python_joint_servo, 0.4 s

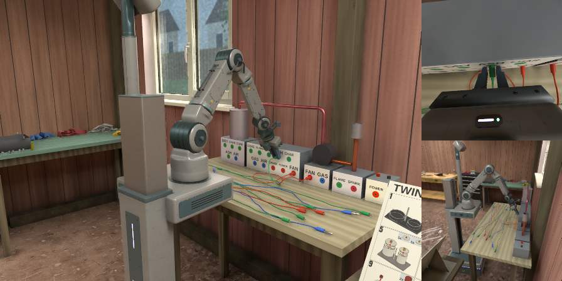R joints -4 37 -6 112 31 -1 -24, 651 -18 112, 53 -7 -84, -11 -99 1, 19. Torso joints 568. Base. Camera -766 -890 522, 71 67 -19, 68 -73 -2
arm.servo_j([-0.078, 0.644, -0.105, 1.956, 0.544, -0.023, -0.423])
arm.gripper.move(0.019)
torso.move(0.568)
base.move(0.000, 0.000, 0.000)

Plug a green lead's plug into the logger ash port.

arm.servo_j([-0.069, 0.635, -0.092, 1.979, 0.540, -0.042, -0.422])
